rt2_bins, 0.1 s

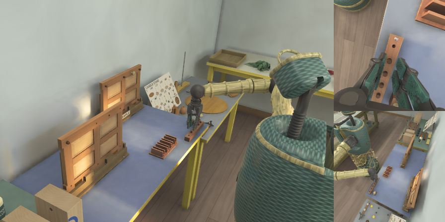R 590 -474 81, 0 0 -100, 100 -1 0, 24. Base. Camera 88 1049 995, 36 -81 -46, -89 -45 8

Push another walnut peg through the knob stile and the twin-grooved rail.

0 128 129 126 128 128 128 200 128 128 128
